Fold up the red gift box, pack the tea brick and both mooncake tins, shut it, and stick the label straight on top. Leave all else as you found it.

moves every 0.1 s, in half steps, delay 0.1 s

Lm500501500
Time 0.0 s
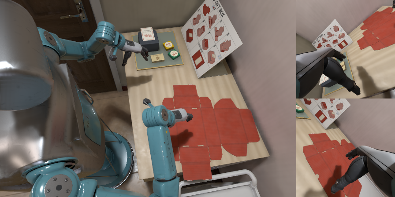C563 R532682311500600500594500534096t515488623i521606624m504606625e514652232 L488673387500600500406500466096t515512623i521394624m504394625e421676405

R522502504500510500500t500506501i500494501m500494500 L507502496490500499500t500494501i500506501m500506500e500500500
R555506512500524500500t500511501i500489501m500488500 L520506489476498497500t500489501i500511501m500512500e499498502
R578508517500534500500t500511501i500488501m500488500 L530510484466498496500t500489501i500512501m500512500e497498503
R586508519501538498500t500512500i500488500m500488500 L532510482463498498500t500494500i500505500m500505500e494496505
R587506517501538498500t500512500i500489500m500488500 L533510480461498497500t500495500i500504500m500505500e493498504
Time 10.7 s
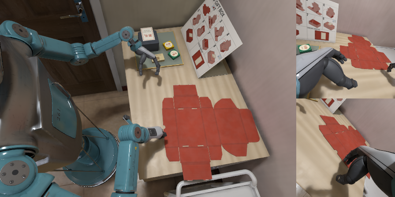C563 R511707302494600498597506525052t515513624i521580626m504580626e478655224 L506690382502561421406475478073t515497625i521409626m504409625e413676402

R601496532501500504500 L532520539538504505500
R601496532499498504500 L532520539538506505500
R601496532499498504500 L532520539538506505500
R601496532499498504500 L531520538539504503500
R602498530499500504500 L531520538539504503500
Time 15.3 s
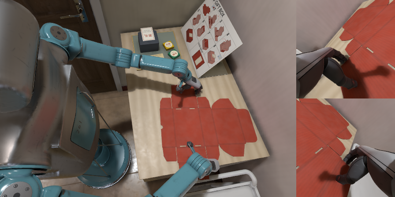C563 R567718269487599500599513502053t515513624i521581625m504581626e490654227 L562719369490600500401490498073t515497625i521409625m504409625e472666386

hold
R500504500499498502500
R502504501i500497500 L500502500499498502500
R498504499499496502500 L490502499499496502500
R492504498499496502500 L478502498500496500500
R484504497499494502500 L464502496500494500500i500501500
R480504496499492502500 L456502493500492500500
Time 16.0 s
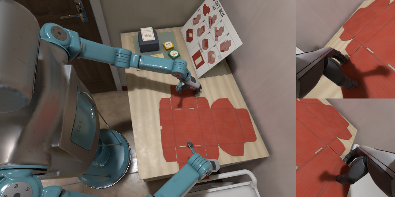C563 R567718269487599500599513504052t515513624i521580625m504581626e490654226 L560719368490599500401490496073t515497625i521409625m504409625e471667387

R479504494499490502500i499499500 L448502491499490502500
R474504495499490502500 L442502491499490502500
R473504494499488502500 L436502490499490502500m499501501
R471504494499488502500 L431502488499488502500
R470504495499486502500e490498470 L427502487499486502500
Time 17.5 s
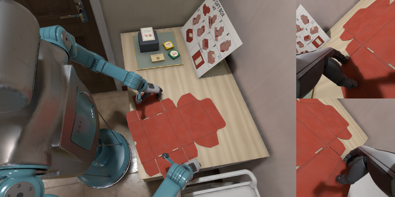C563 R546718267488599495592513537052t515513624i521581625m504580625e481655207 L506718359492600496407491463072t515497625i521410625m504410626e430685395

R465504500499486502500i500498500 L429502479501488502500
R466504501499488502500m500500501 L435502481499488502500
R471504500499490502500 L440502483499490502500
R475504501499490502500 L448502485499492502500m500500501
R477504502499490502500 L454502487499492502500
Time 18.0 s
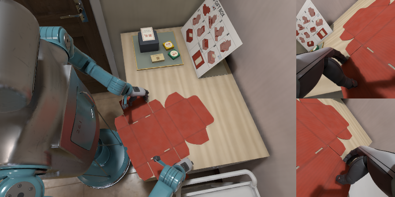C563 R538718267489599494588513546052t515513624i521580625m504580625e477655202 L488718354492600495412490453072t515497625i521410625m504410625e419687394

R479504500499492502500 L462502489499492502500i499500500m499500501
R481504501499494502500 L467502490499494502500m499500500
R485504500499496502500m500501500 L478504491
L485504494499498502500i500501500
R494504498i501499500
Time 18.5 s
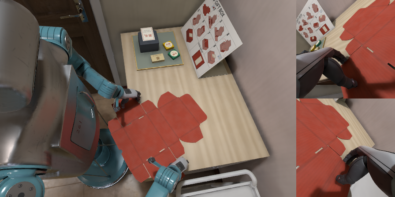C563 R533718268489599493585513552052t515513624i521580625m504580625e476655200 L479718351492600494415490448073t515497625i521409625m504409625e412687392

R496504499m499501500
hold
L500502500
hold
R503496503 L507498504i500502501
R512484508i500500501 L519492512
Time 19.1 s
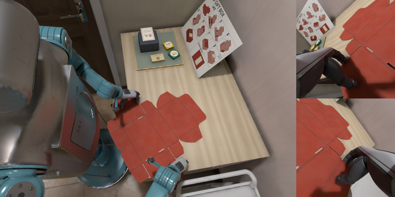C563 R533718268489599493585513552052t515513624i522580625m503581625e475655200 L478718351491599494415490448073t515497625i521409625m504409625e411687391

R513464514i499500500m501500500 L533482522
R500442515498502499500i499501500 L545474530i501500500
R472444523501508496500 L553466534496500499500i500499499e543494517
R438468540502516494500 L556460537488500497500e536490525
R415490556502522492500 L550460537479502494500e520488531
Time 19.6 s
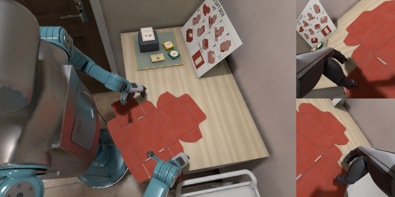C563 R531708272490599494587512549052t515513624i521580625m504581625e478652201 L488712357491599492415488448072t515497625i521410626m504409625e418687393

R407498562503526490500 L539462532471502492500e499486531
R405498562505526491500 L530466527467502490500
R407496562505526491500e492548550 L528466527465502490500
R407498562504526493500e494554563 L528466527465502492500
R409498563505526491500e490558576 L530468527465502492500
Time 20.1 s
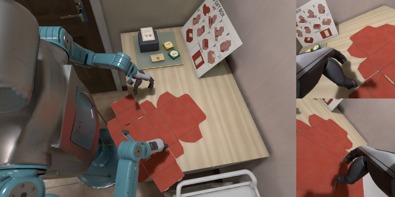C563 R507707288497600498596503528052t515513624i521580625m504581625e475663208 L498702364497594466413481454073t515497625i521409625m504409625e419683401

R428498548502520492500 L530468525465502492500
R462498524501510496500 L528466525465500490500
L522474519473500492500
L510488509485500496500
hold
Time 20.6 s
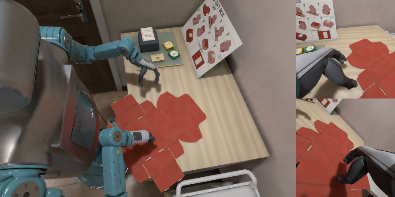C563 R496706297502600501599498516052t515513624i521580625m504581625e473672220 L505694369503581441411474461073t515497625i521409625m504409625e418681404

L500502500500500500500
hold
hold
R502502499 B499500500
R504502499 L504500499 B498500500
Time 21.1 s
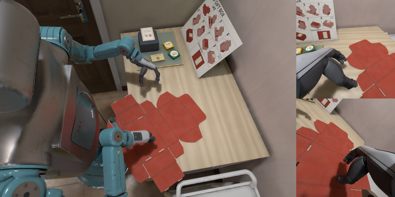C563 R496706297501600500599499517052t515513624i521580625m504581625e473672220 L505694369503580440411474461073t515497625i521409625m504409625e418681404

R506500500 L506500500 B496501500
R510500501 L511500499 B495501500
R512500501 L513500500 B494501500
R515500498 L515500498 B493501500
R520500497 L517500499 B491501500
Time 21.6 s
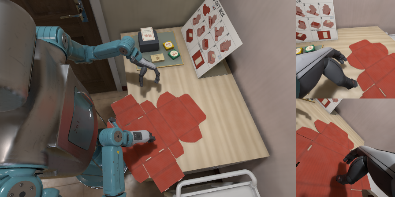C563 R496707297501600500599499517052t515513624i521580625m504581625e471672220 L505694369503580440411474461073t515497625i521409625m504409625e418681404

R521500500 L521500500 B490501500
R523498500 L523500500 B489501500
R525500499 L525500499 B488501500
R528500498 L527498500 B487502500
R530500498 L528498498 B486502500
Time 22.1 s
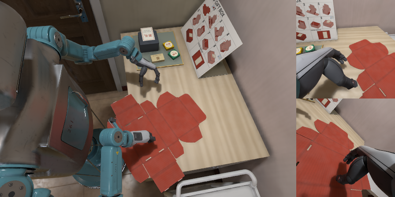C563 R496707297501600500599499517052t515513624i521580625m504581625e467670220 L505694369503580440411474461073t515497625i521409625m504409625e417681404

R531500501 L529500500 B485502500
R532500499 L532500499 B485502500
R532500499e513486500 L534500499 B485502499
R534500499 L534500499 B484502499
R536500498 L534500499 B483502500
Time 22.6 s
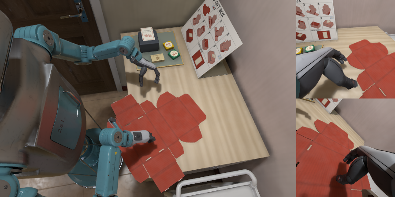C563 R496707297501600500599499517052t515513624i521580625m504581625e461668220 L505694369502580440411474462073t515497625i521409625m504409625e417681403

R534498497 L534500497 B483502500
R534500499 L536500498 B484502500
R535500500 L536500498 B484502500
R536500498 L534500499 B484502500
R534498499 L532500499 B484502500
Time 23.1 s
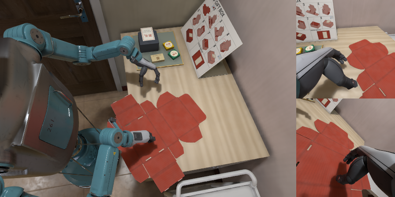C563 R496707297501600500599499517052t515513624i521580625m504581625e454666221 L505694369502580440411474462073t515497625i521409625m504409625e416680402

R532500499 L532500499 B484502500
R532500499 L532500499 B485502500
R530500498 L529500500 B486502499
R529500500 L529500500 B486502499
R527500500 L527500500 B487502500
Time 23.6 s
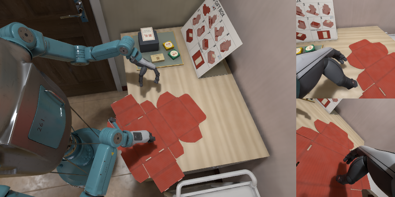C563 R496706297501600500599499516052t515513624i521580625m504581625e448664223 L505694369502580440411474462073t515497625i521409625m504409625e415678400

R523500498 L523500498 B488501500
R523500498 L523500498 B490501500
R521500498 L521500498 B491501500
R519500499e510490503 L519500499 B492501500
R514500502 L515500500 B492501500
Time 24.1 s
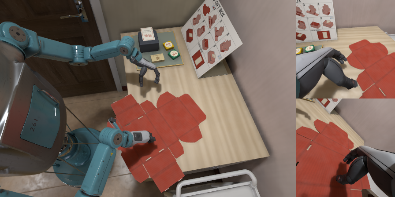C563 R496707297501600500599499516052t515513624i521580625m504581625e443663224 L505694369502580440411474462073t515497625i521409625m504409625e414676398

R511500499 L511498499 B494501500
R508500500 L508500500 B495501500
R508500500 L508500500
B498500500
hold
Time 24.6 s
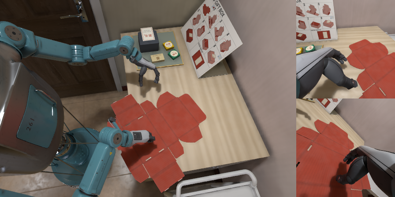C563 R496706297501600500599499516052t515513624i521580625m504581625e441661225 L505694369503580440411474462073t515497625i521409625m504409625e414675398

hold
hold
hold
R479516523 L494498505485500496500
R460530545 L487496509469502493500
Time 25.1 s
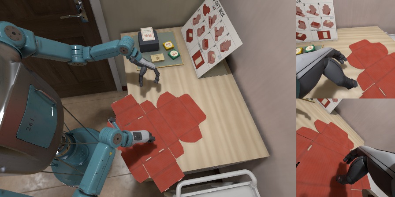C563 R495707297501600500599498516052t515513624i521580625m504581625e441661225 L505694369503580440411474462073t515497625i521409625m504409625e413675398

R455536547 L483496514461502491500
R467534534 L483496514459502490500
R480532519499500502500 L485496510459502490500
R491528508 L485496510461502491500
R498526501 L485496510461502491500
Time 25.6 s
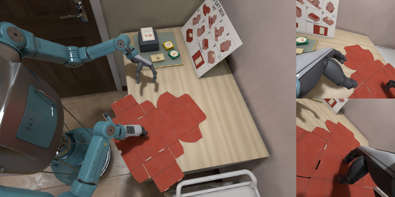C563 R487715306501600500599499516052t515513624i521580625m504581625e438667232 L501692371507554416408470473073t515497625i521409625m504409625e406679399

R498524499 L485498510461502491500
R498522499499500502500 L485498510461502491500
R498522499 L485498508463502491500
L492500506477500493500
R497522497i501501500 L499502502490500497500
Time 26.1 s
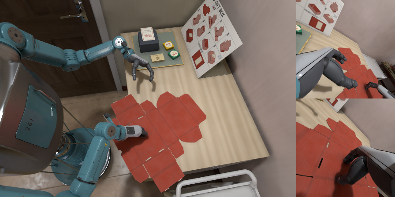C563 R487719306501600500599499516052t515512624i520579625m504580625e437669233 L497690373508522403406470485073t515497625i521409625m504409625e401682396

hold
Rt501501501
Rt501502501
Ri501502501
hold
Rm499500501
hold
Rt501502500 L504502501
Ri501502500
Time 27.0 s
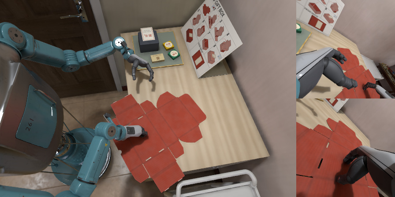C563 R487719306500600501599499516052t514513625i521580626m504580625e437669233 L497690373509520402405471486073t515497625i521409625m504409625e401683395

Ri501502500m500501501
R495524496t502503500
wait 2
Li500501502m501487500
Li501485497m501485499
Li502485497m501485499
Rt503503500 Li503485497m500485497
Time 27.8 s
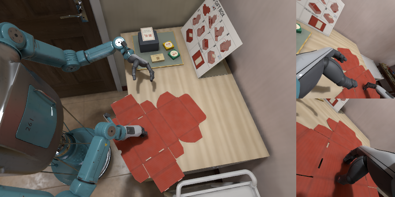C563 R487719306501600500599499517053t514513624i521581626m504580625e437669233 L497690373509520402405471486079t515497625i521407626m504400625e401682395

Li502486495m500485496
Ri500500499m501501500 Li502486494m500485495
Li501487494m500485494
Rm501501501 Li501487493m500486494
Ri500499500 Li501489493m500486493
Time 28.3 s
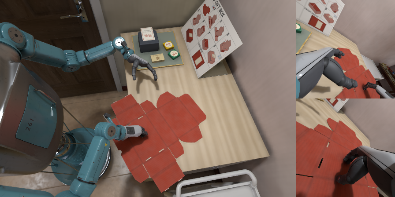C563 R487719306501600500599499517053t515513624i522581625m504581625e437669233 L497690373509520402405471486096t515497625i524381618m504377619e401682395

Lm500489494
Rt503504500m500500501 Li501493494m500492496
Li501493494m500494497
Li501492493m500495498
R496522499501500496500i499500501 L510520488i501492492m500495497
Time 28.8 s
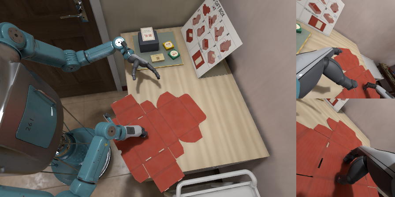C563 R487719306500600500599500517053t515513624i522581625m504581625e437669233 L497690373509520402405471486096t515498625i526368608m504360611e401682395

R494522498501500488500t503504501m500500502 L524550467i501493492m500495497
R492522498502502478500e483514487 L528570460i501494493m500495497
R491524495504502472500 L520570475m500496497
R491524495505500468500 L509564492i500498498m500496497
R491526495506500466500m500501501 L502556499m500496496
